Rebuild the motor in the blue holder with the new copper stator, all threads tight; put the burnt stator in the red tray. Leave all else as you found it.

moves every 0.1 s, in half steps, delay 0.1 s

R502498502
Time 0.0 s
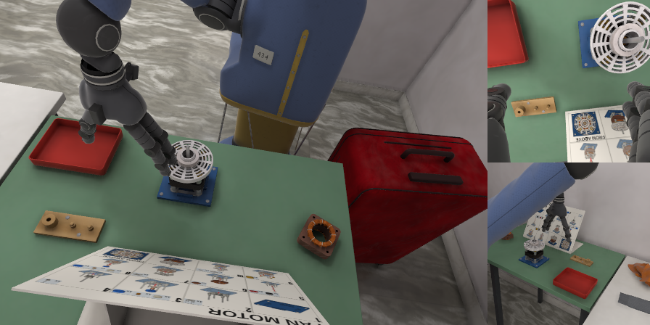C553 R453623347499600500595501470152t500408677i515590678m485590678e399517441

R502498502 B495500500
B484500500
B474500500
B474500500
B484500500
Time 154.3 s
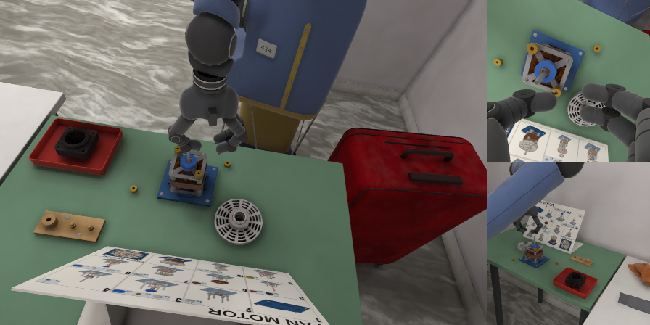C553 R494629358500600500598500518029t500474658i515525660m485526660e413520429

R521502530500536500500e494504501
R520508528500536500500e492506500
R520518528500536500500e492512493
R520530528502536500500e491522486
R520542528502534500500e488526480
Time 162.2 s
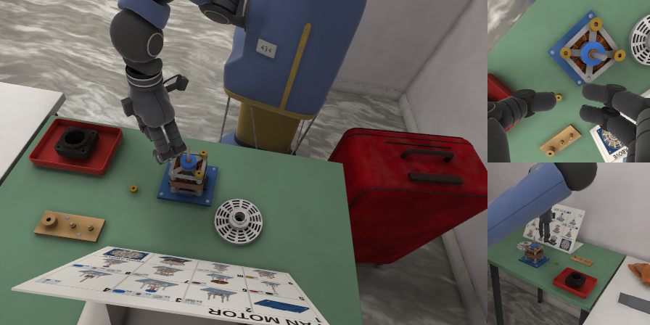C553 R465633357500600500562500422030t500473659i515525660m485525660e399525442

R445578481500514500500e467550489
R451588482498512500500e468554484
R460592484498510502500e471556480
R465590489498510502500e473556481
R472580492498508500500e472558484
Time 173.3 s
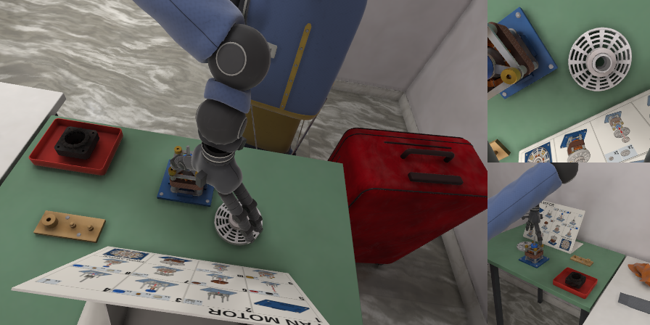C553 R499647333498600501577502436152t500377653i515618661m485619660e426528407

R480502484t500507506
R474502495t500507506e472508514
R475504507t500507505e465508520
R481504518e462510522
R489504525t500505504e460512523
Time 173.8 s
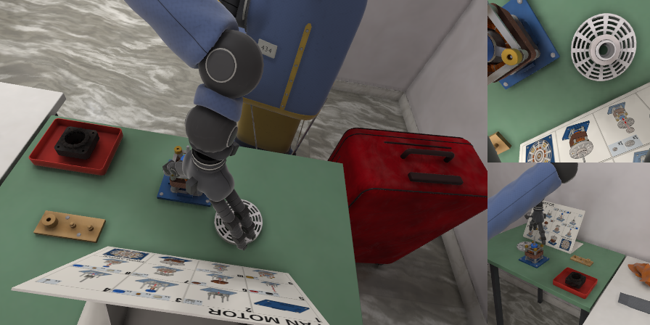C553 R494647330498600502577503436152t500381657i515618661m485619660e426528407

R502504528e467510519
R514502528
R527502519t500505503
R532502507
R531502493
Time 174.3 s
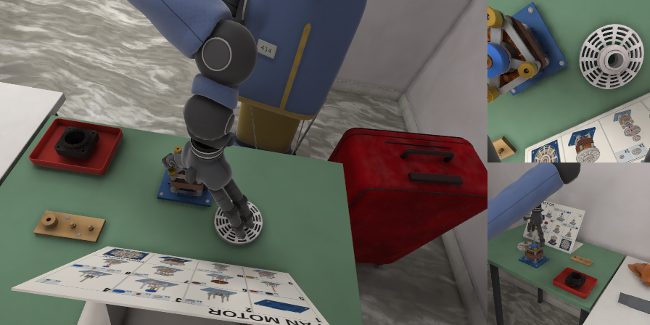C553 R495647336498600501578502437152t500380656i515618661m485619660e423528410

R525502482
R513502475t500508506
R500504471
R487504476t500508506
R478504484t500508506
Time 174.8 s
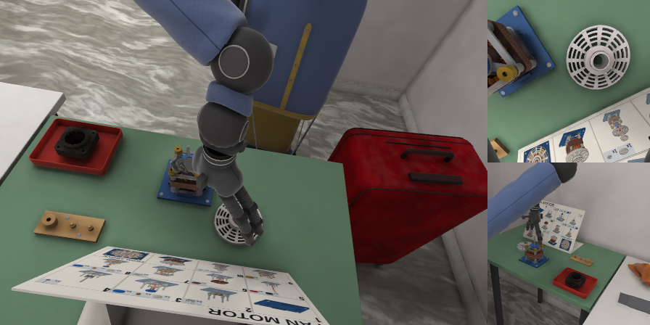C553 R499647332498600502576502435152t500380655i515618661m485619660e427528406

R474504495e466510515
R475504507e462508522
R482506520
R487506527t500504503
R500506529t500503503
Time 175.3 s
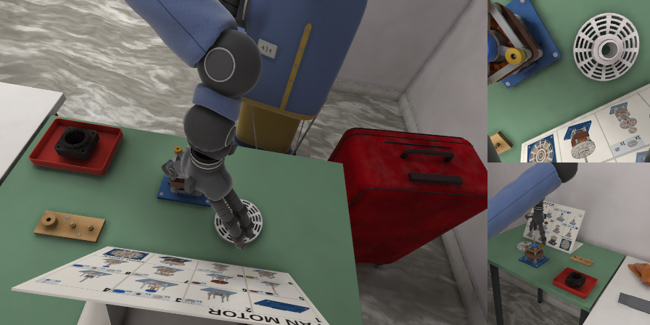C553 R494647331497600502577503436152t500384658i515618661m485619660e426528408

R514506528t500503503
R525504519t500503503
R530502508
R531502493
R525502482
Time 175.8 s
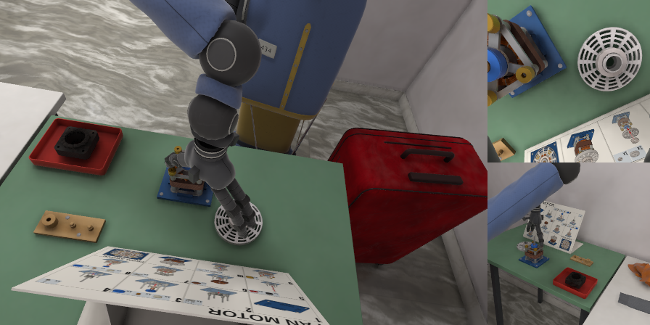C553 R496647336498600501577502437152t500380656i515618661m485619660e423528409

R513504475t500507505e502510489
R500504471e495510495
R489504476t500507505e484512501
R478504484t500507505
R472504496
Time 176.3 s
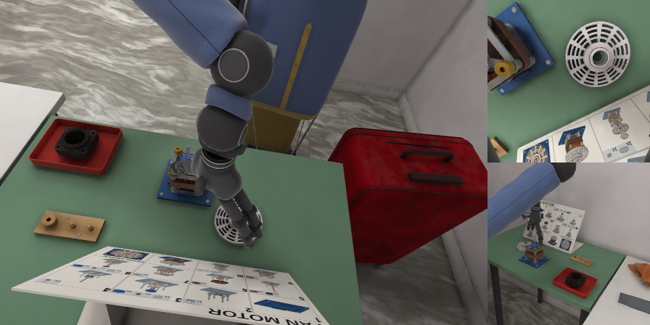C553 R498647331498600502576503435152t500381656i515618661m485619660e428528406

R473504508
R481506518
R489506527
R502504530t500503503
R514504528t500503503
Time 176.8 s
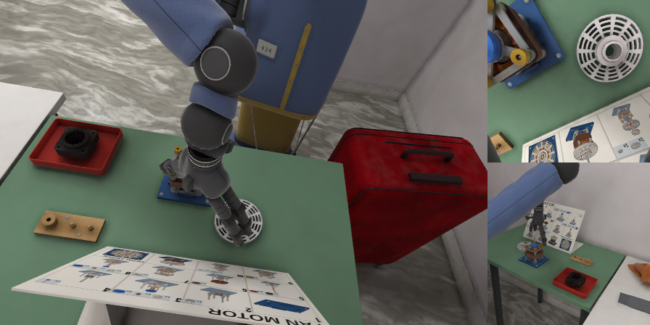C553 R493647332498600502578503437152t500383658i515618661m485619660e424528409

R526502517
R532502507t500505503e497506497
R531502493
R525502482t500507505
R513502475
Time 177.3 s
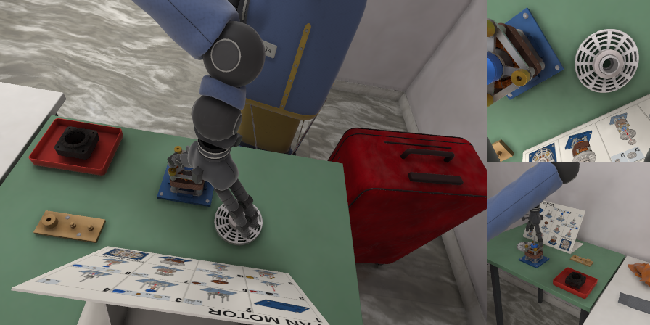C553 R498648336498600501577502436152t500379655i515618661m485619660e425528408

R500504473t500508506
R487504476
R480504484t500508506
R474504495
R475504507t500506505
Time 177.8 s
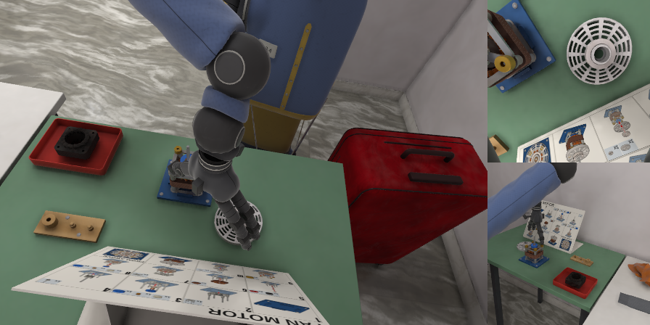C553 R497647330498600502576503435152t500382657i515618661m485619660e427528406

R480506521e458510525
R487506527t500503503e458508525
R502506530e461510521
R514504528t500503503e470512515
R524502517t500504503
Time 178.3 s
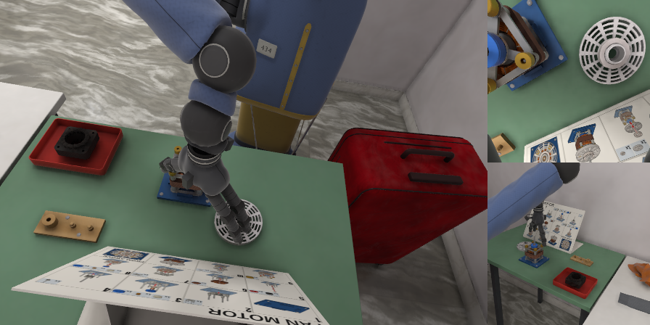C553 R493648334498600502578503437152t500382657i515618661m485619660e423528409

R532502507
R531502493
R525502482
R513504475
R502504473t500507505
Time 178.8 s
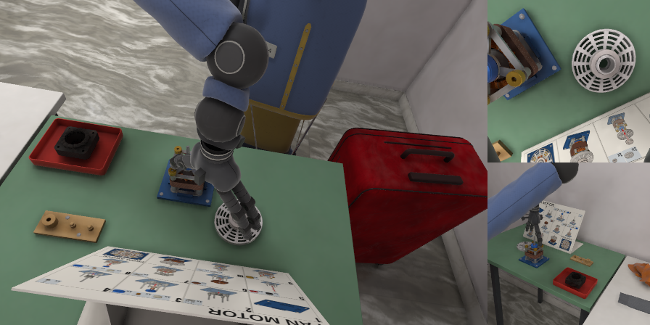C553 R499648335498600501577502436152t500379656i515618661m485619660e426528407

R489504476
R478504484t500507505
R474504495t500507505
R475506505e461510521
R481506518e460508525
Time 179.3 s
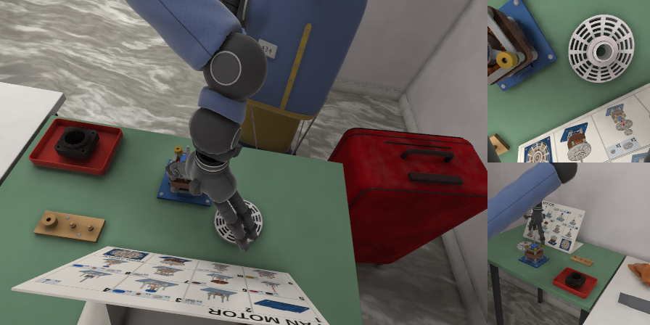C553 R496647330498600502576503435152t500382657i515618661m485619660e427529406

R489504525t500504503
R496504521
Rt500503503
Rt500503502
hold
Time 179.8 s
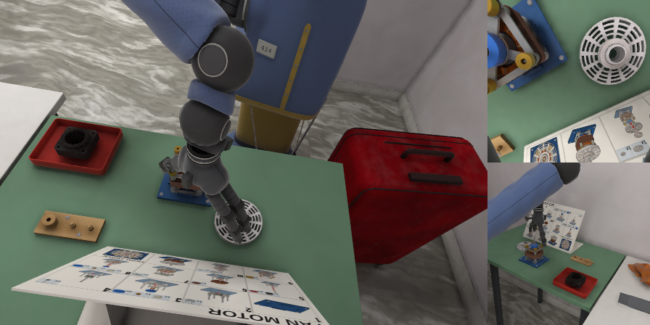C553 R493648333498600501578502437152t500382657i515618661m485619660e423528409

hold
R506502509t500504503
R514502519t500503503
R522502518
R529502510
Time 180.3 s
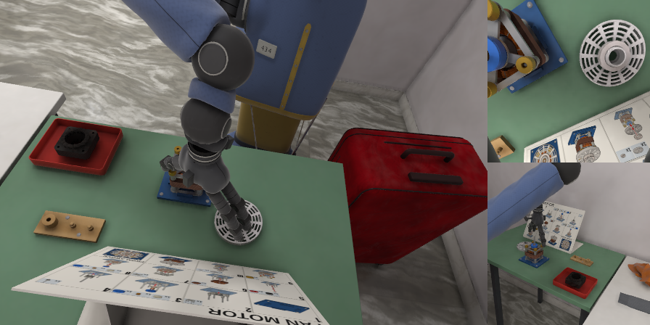C553 R493648335499600501578502437152t500380656i515618661m485619660e422528410

R530500496
R527500484t500507505
R517502476
R504504472t500508506e500508492
R491504475t500508506
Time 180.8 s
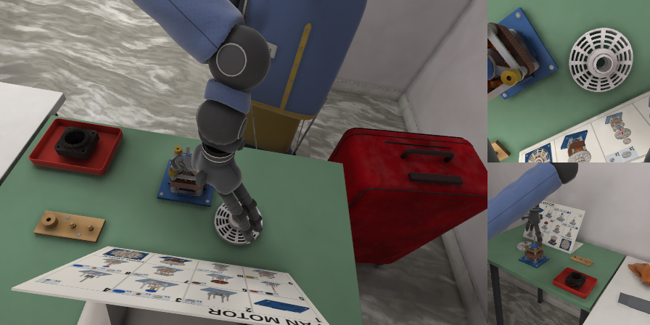C553 R499648333498600501577502436152t500379655i515618661m485619660e426528406

R482504483t500508507
R476504495t500508506
R475504505
R479506517
R485506524t500504503
